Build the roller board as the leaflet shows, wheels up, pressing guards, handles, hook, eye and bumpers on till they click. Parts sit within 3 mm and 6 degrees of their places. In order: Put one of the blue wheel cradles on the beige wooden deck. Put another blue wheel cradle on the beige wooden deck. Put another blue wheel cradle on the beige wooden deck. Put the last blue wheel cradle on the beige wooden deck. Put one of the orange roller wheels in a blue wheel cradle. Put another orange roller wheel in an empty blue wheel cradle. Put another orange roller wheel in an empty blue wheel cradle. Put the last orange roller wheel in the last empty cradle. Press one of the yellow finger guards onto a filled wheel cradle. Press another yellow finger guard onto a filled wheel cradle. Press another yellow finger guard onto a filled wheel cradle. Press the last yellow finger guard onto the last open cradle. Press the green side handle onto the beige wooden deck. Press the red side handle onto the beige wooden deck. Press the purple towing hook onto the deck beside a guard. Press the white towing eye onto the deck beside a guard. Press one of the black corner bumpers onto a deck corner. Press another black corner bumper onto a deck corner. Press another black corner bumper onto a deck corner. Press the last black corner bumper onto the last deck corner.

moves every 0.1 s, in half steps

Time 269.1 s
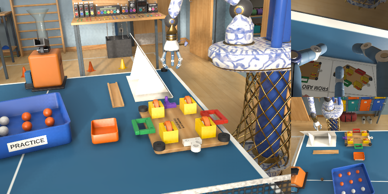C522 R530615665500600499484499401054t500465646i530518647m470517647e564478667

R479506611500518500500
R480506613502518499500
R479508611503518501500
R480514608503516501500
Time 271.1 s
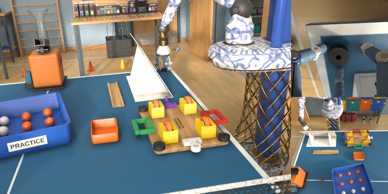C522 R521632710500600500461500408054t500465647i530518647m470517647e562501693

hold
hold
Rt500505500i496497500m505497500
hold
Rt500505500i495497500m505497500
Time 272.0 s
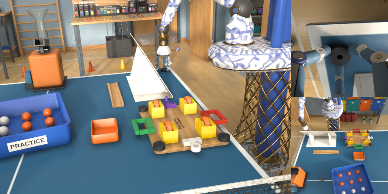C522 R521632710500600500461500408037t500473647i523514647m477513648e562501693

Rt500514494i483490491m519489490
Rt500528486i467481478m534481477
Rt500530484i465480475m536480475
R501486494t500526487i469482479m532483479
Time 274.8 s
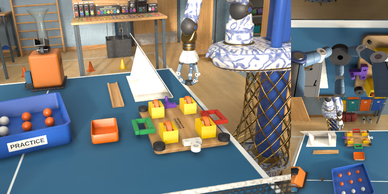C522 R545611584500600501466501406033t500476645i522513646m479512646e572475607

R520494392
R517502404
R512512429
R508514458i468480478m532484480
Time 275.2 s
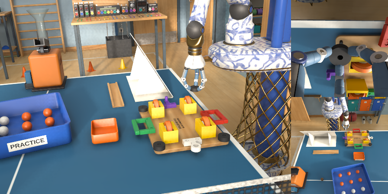C522 R549611564501600501466501406033t500476645i522513646m479512646e576479597

R503508483t500526487i466479476m534483478
Rt500524488i468480478m532484480
hold
hold
hold
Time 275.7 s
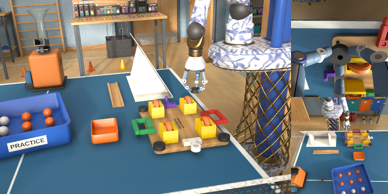C522 R550613562501600500466501406033t500476645i522513646m479512646e576480595

R496520508497500499500
R493542512
R494552509499500498500
R497550502t500526487i466480476m534483478
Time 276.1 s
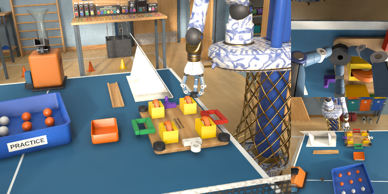C522 R549618564501600499466500406033t500476645i522513646m479512646e572485594

R500540500
R502530499t500524488i468481478m532484480
R501522502
R500516500
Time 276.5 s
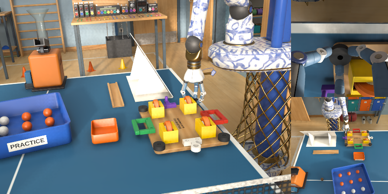C522 R549627564501600499466500406033t500476645i522513646m479512646e569490591

R500508500
hold
Rt500526487i466479476m534483478
hold
R501502502t500530483i461477469m539480471
R500506500t500533479i458475463m542478466
R500510500
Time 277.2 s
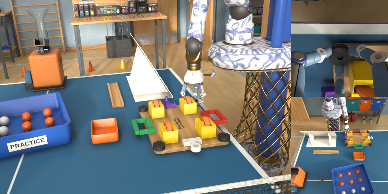C522 R549628564501600499466500406032t500476645i522513646m480512646e568491590

R500514500t500533480i459475464
R500518500499500498500i459475465
R500522500i459476466m541476466
R500528500
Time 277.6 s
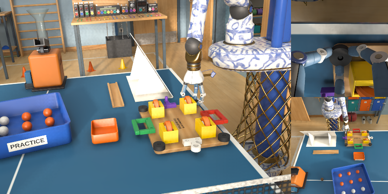C522 R549629564502600498466499406032t500477645i522513646m480512645e568492591

R502530499
R499500498
R500500500
hold
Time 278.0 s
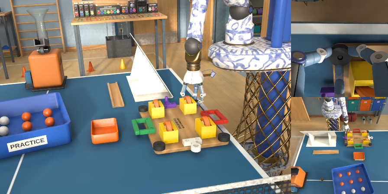C522 R549629564502600499466500406032t500477645i522513645m480511645e568491591

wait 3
R502502499
R502500499
hold
hold
Rt500518492i476486487m524487487
Rt500499500i499500500m501500500
R501500502i501500500m499500500
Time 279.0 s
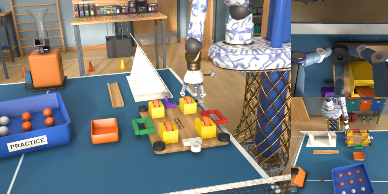C522 R549628564502600499466499406036t500475645i523514646m478512646e568491591

Rt500499500i501500500
Rt500499500i501500500m500500499
Rt500498500i501501500m499501500
Rt500490500i508504500m491505500
Rt500489501i509505500m489507500
Rt500492501i507503500m491505500
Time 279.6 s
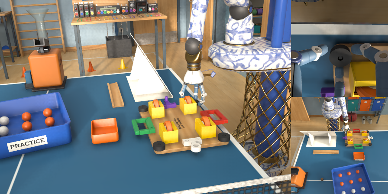C522 R549629564502600499466499406053t500466646i530518646m470517646e568491591

Rm497502500
R500486500
R500464500
R500438500
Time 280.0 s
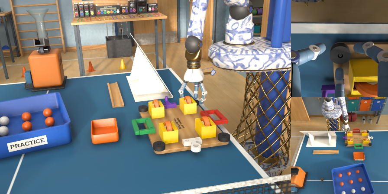C522 R549625564502600499466499406060t500463646i533519646m467519646e569489592

R500416500
R500404500
R500402500
R498402501
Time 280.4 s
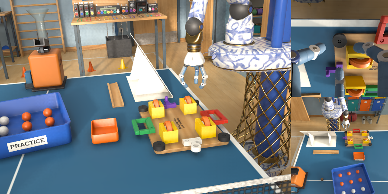C522 R549606564502600498466499406060t500463646i533519646m467519646e577476601

R500404500
R500412500
R499432498
R499458498
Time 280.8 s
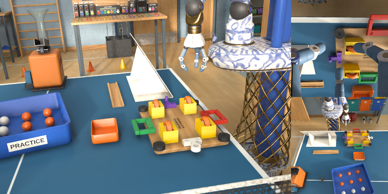C522 R549587564502600498466499406060t500463646i533519646m467519646e585467609

hold
R500496500
R500500500501500502500
hold
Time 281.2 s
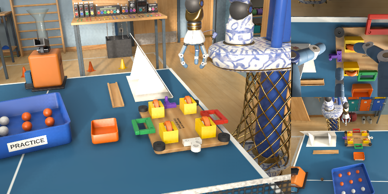C522 R549585564502600499466499406060t500463646i533519646m467519646e586466610

hold
hold
hold
hold
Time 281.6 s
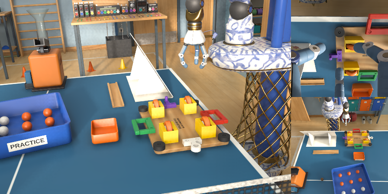C522 R549585564501600499466499406060t500463646i533519646m467519646e586466610

hold
hold
hold
hold
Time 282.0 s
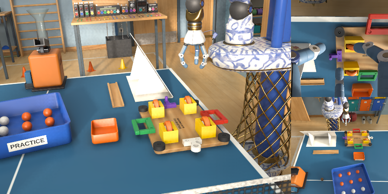C522 R549585564501600499466499406060t500463646i533519646m467519646e586466610

done
